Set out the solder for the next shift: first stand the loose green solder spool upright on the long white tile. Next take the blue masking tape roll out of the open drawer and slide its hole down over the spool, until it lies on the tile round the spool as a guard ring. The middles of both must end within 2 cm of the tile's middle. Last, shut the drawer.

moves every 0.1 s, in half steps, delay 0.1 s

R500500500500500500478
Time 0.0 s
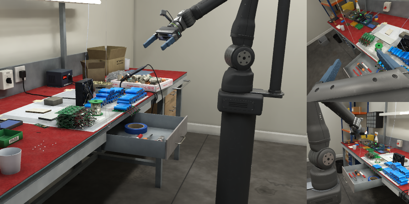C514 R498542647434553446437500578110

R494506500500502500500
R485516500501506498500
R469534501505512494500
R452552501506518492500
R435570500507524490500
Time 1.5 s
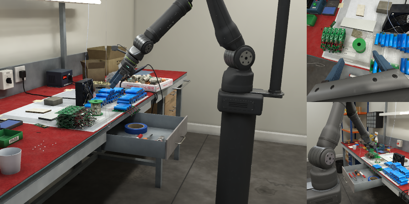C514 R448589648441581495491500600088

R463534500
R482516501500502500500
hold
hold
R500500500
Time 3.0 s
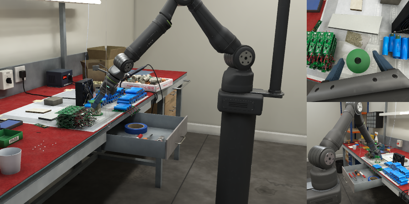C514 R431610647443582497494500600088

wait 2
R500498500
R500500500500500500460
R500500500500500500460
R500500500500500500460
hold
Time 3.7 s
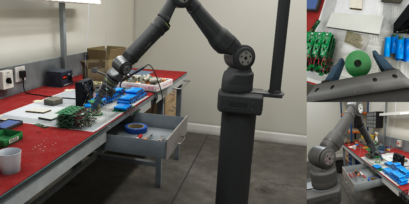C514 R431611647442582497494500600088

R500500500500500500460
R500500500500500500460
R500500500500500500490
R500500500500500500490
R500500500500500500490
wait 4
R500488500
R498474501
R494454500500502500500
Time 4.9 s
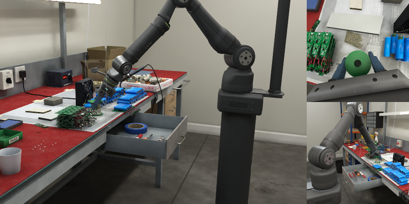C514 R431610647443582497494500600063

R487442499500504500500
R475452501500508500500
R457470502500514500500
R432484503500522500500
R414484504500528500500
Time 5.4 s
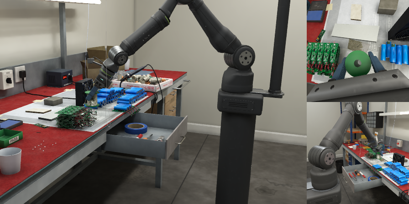C514 R423600648443582501502500600063

R401486504500532500500
R397490503501536502500
R406498500501534502500
R416502497501530502500
R439510499501522502500
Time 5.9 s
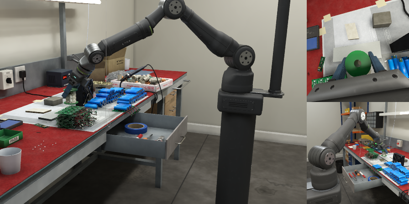C514 R398598648446582518532500595063

R462516498501514502500
R481522499501508502500
R494522500
R500512500
hold
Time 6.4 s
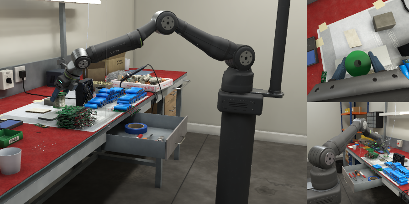C514 R391604648447582524541500591063

R500498500
hold
hold
R502502499
R502510499
R502516501
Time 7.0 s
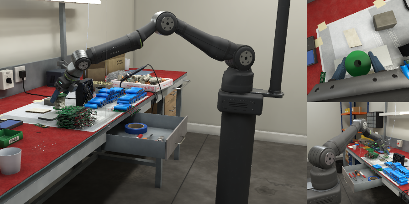C514 R391605648447582524541500591063

R501520502
R501516502
R500510500
R502502499
hold
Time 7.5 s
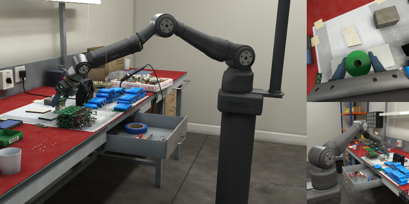C514 R391609648447582523541500591063

hold
hold
R500498500500500500500
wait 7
R500500500500500500525
hold
hold
hold
hold
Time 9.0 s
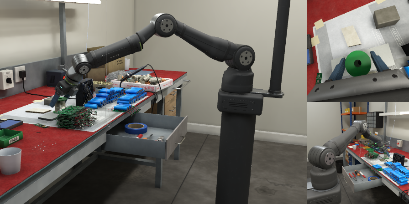C514 R391609648447582523541500591088

hold
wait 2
R506494498
R513482494
R526462488
R540452488499500498522
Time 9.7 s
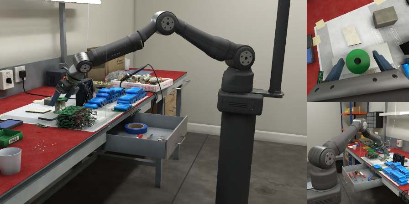C514 R394605647447582523541500591088

R558452493
R575466501500502500500
R590486509
R601500517
R604506520
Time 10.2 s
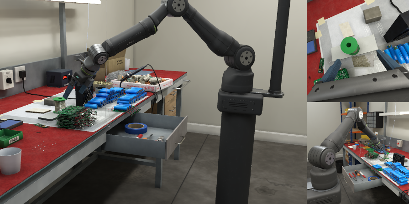C514 R415598648447582524541500591110

R604508520498500499500
R603514518
R603518518
R603522518499498498500
R600522521
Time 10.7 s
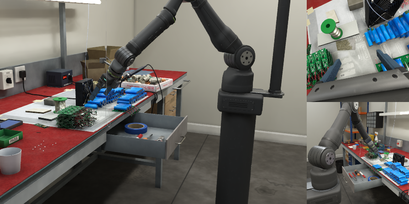C514 R442602653447582522540502591110

R600520521
R604520520497500497500
R601522519496498495500
R600526521
R598530522498498494500
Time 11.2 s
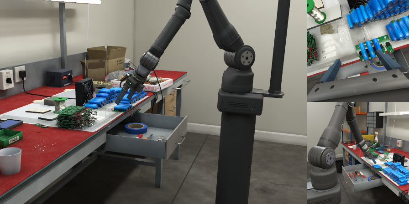C514 R472608660449584520539502592110

R598536524498500492500
R594546529498500492500
R583556534500500492500
R561564537499502490500
R536562531500504492500
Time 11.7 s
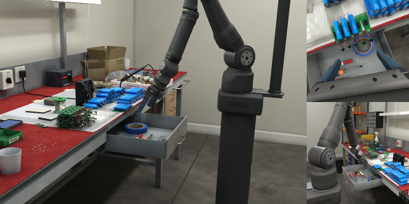C514 R492620667454587518539501592110

R514548521500502494500
R501532512
R497516505
hold
hold
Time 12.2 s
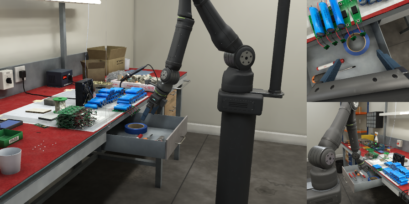C514 R494628670457588519540500592110

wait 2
R496508501
R490520503
R483538507
R479552508
R478552509
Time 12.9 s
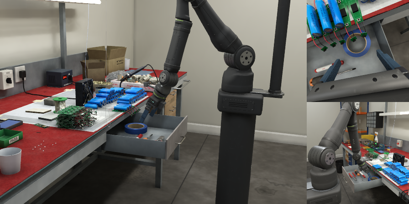C514 R490635671457588519540500592110

R478546509
R479534508
R482528509
R483520507
R487516506
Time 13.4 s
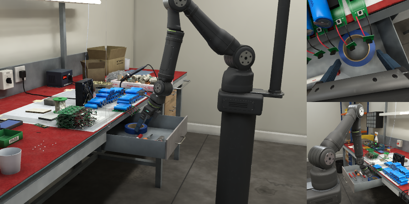C514 R485644673457588519540500592110

R492508502
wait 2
R500500500500500500460
R500500500500500500460
R500500500500500500460
hold
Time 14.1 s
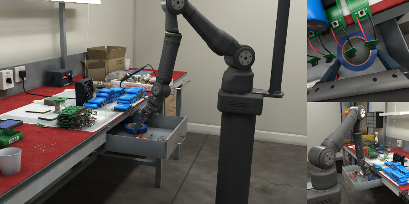C514 R484645674457588519540500592106

R500500500500500500490
R500500500500500500490
R500500500500500500490
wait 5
R504492499
R513482496
R530472487
R547468476500502500500
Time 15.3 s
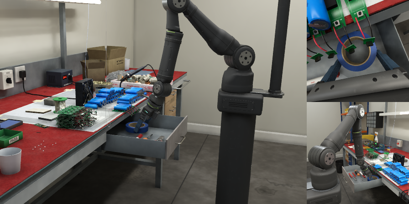C514 R487642673457588519540500592106

R564462461499504498500
R570456448501504496500
R564446440501506498500
R551434439500506500500
R527418442499506504500
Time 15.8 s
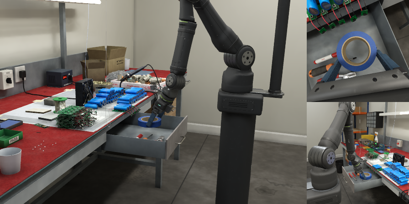C514 R504629659459589521544499590106

R497412453500508506500
R465412458502508506500
R438420466502508506500
R418438476501508504500
R404454484501508502500
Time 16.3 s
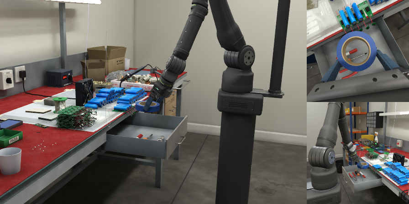C514 R493608649457587525550501586105

R397468488500506500500
R396476493500506500500
R396478493500506500500
R394480493500506500500
R394480493500506500500
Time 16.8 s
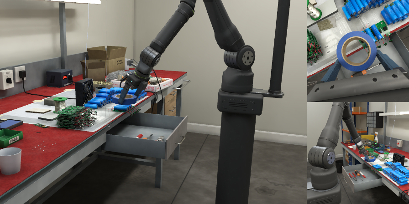C514 R465601646459587527556500583105

R392482494500506500500
R394482493500504500500
R392482494500504500500
R393480496500504500500
R395482497499504498500
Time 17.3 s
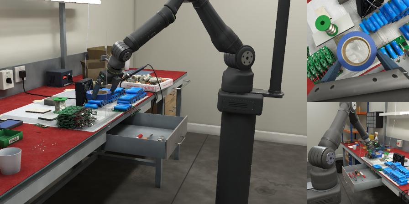C514 R437596645462588529560499580105

R393484496499504498500
R391486496500504500500
R394486495501504502500
R397488497
R410494499499502502500
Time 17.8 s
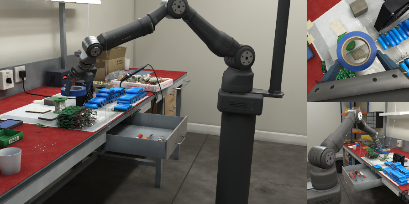C514 R409592644464588530562498578105

R429502500
R458512500499500502500
R482520501
R494512500
R498502499
